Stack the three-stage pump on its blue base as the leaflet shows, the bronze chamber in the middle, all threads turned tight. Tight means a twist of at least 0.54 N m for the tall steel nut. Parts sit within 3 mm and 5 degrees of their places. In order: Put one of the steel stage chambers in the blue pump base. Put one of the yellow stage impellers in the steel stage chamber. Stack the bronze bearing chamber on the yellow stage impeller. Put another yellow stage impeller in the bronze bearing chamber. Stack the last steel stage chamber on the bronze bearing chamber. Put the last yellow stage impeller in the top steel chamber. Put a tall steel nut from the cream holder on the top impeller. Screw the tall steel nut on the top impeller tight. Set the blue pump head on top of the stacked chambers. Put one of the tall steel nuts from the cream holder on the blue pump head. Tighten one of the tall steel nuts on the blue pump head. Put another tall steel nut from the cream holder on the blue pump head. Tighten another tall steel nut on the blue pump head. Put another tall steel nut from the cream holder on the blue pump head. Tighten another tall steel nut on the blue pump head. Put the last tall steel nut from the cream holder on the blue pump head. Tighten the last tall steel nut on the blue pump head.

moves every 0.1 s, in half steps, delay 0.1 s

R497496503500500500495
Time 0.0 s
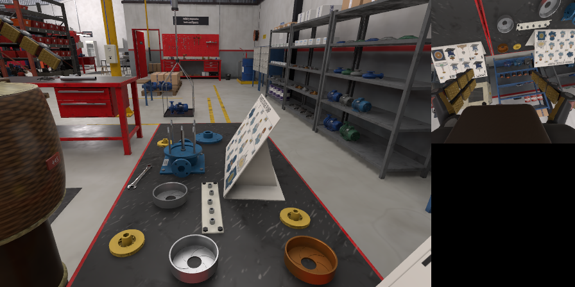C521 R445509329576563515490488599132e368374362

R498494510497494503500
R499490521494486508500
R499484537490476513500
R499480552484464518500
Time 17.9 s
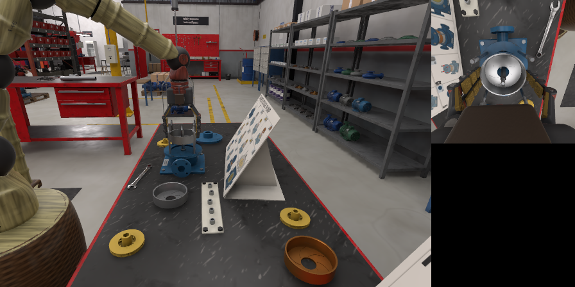C521 R469580471500600500400500492104e392464415

R497526497
R497514497
R497510497
R499508498
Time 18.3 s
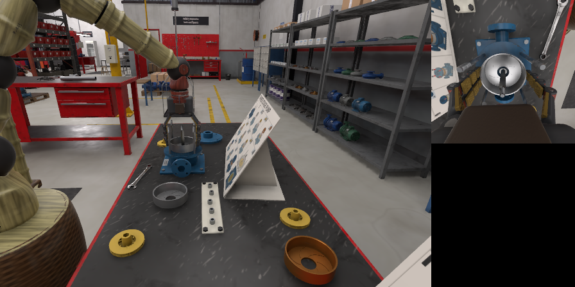C521 R469587471500600500400500492104e394466416

R499508498
Re516500510
R499498498
hold
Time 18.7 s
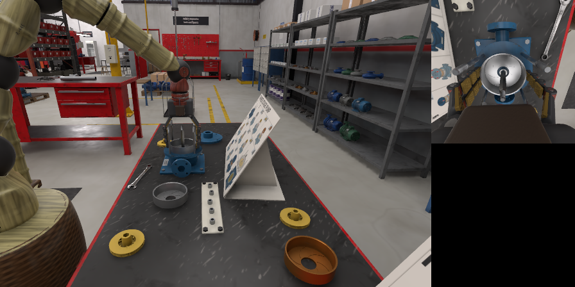C521 R469588471500600500400500492104e395466417

hold
R499494498
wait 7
R499494498500500500510
R497496497
R497498497
hold
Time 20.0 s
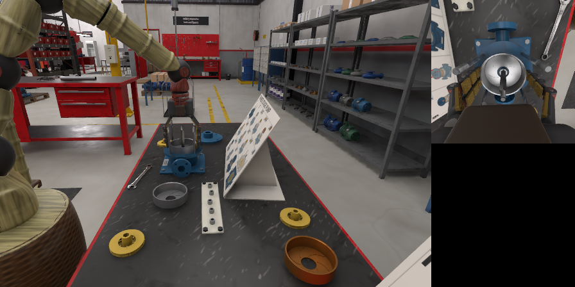C521 R469588471500600500400500492105e395466417

hold
hold
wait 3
R499494498
R499476498
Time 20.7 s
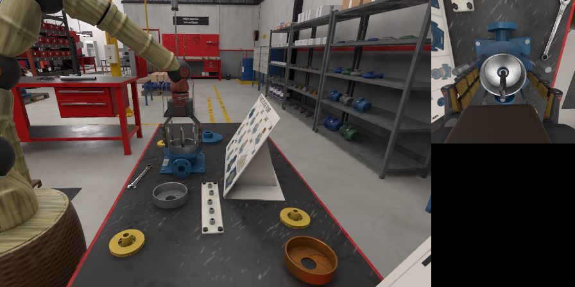C521 R469589471500600500400500492114e395466417

R497452497
R497422497
R497400497
R497388500
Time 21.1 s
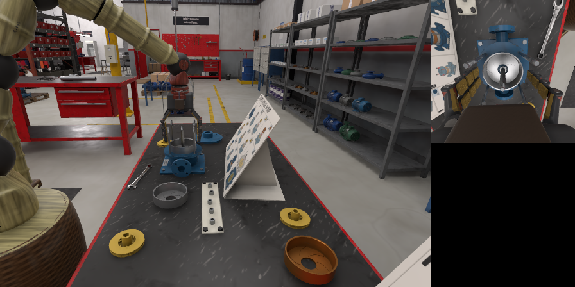C521 R469580471500600500400500492114e392464415

R494390505502498499460
R481410534510494490460
R466436566519490476460
R451464589526488468500
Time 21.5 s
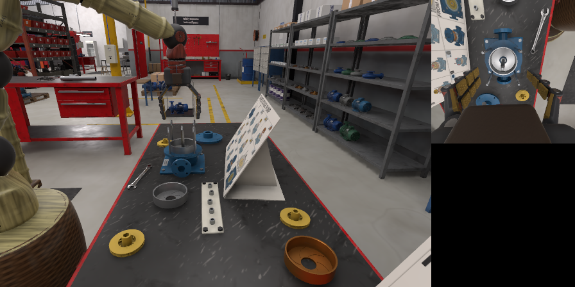C521 R467559474504600503401504490114e385459410

R446482598530486467500
R446498601534484469460
R449510599534484472460
R449526596526482481460
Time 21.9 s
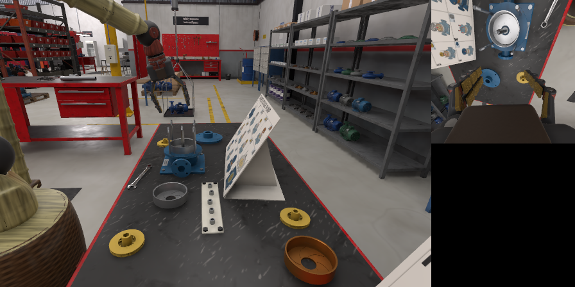C521 R457555494525594523406529484099e372456405

R450542590515482493460
R455562584498484504460
R458576575483486514468
R461584569474486522500
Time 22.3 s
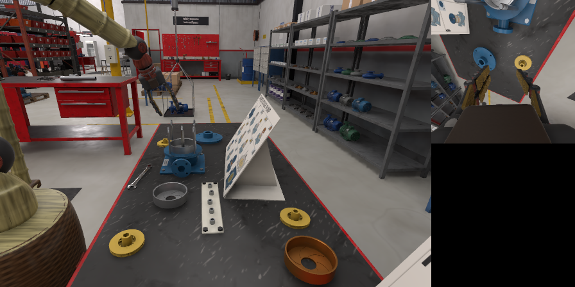C521 R447563513527589535410537476063e372458411

R463588559469486523500
R469590544467488522500
R476586530467490522500
R486568514472496520500
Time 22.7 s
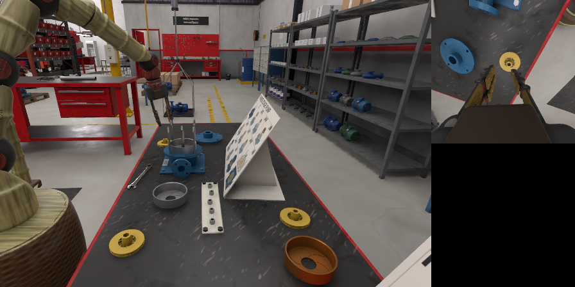C521 R439582526511598515409516461040e383468434

R493546504482498512500
R496520498492500506500
hold
hold
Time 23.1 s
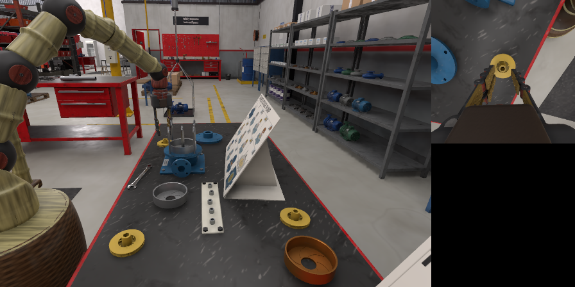C521 R437594528500600500409500458040e389477446

hold
R502512499
R504524499
R503530497
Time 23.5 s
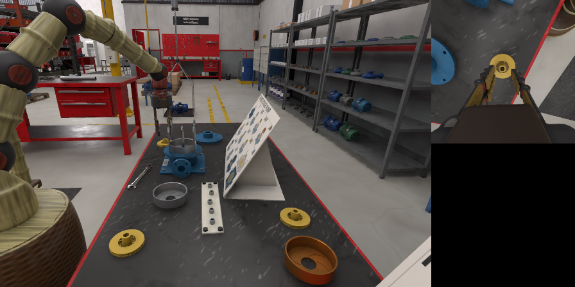C521 R438594528500600500409500458040e390478447

R502526499500500500476
R497524497
R497520497
R499510498
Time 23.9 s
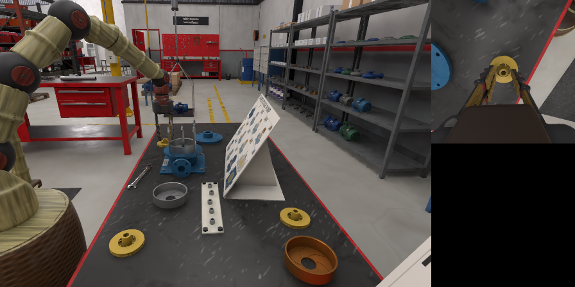C521 R438601528500600500409500458040e391480449

R499500498
hold
hold
hold
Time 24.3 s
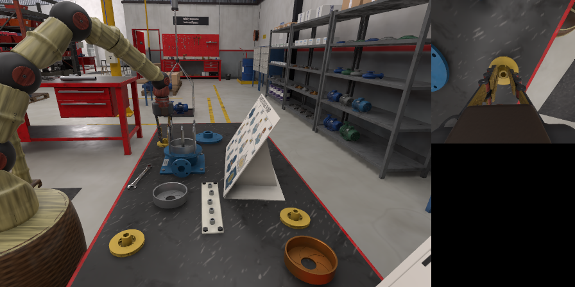C521 R438603528500600500409500458023e392481449

hold
hold
R499496498502500499494
hold
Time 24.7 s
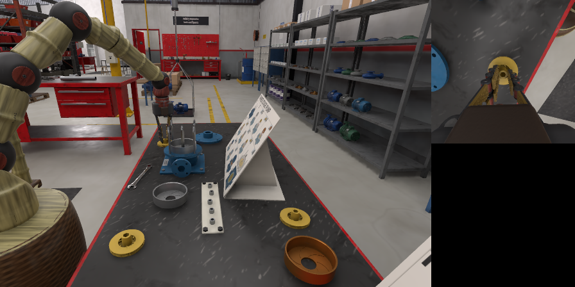C521 R438603528500600500409500458020e392481449

hold
hold
hold
hold
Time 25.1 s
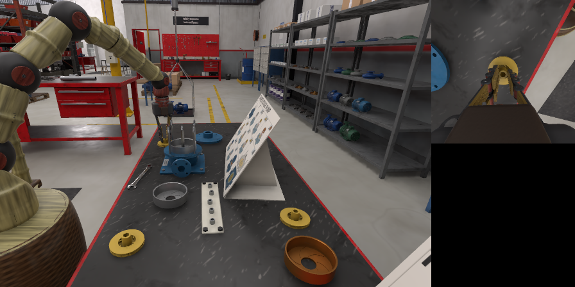C521 R438603528500600500409500458020e391480449

R497478497
R499456496
R502426493500500500500
R504410486
R510398474500498500500
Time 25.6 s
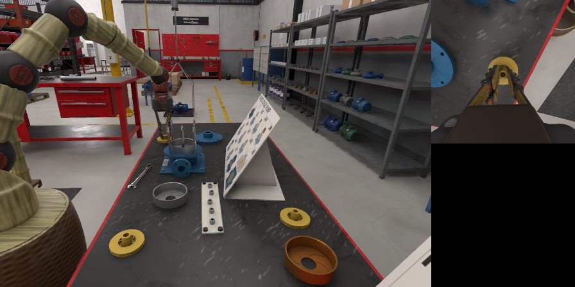C521 R439595528500600500409500458020e390478446

R517400460500496500500
R525404448498496501500
R529412440497494500500
R532418435
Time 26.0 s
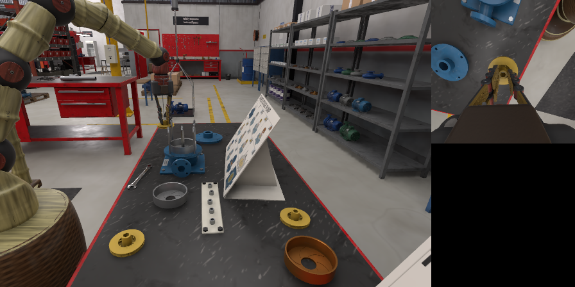C521 R442575521500600501410500456020e387470437

R534424428499494498500
R539432421498494501500
R541444415498494501500
R546460411497494500500
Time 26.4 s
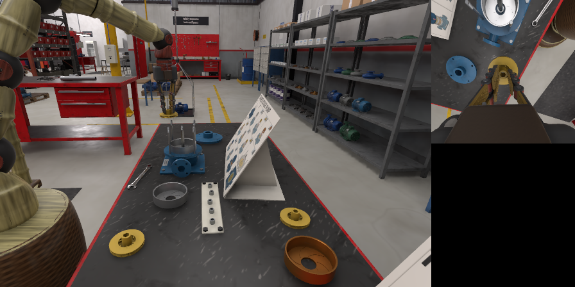C521 R450559507500600501412501452020e386465426

R548472407499494498500
R548486404
R547494402499496498500
R546504408497494500500
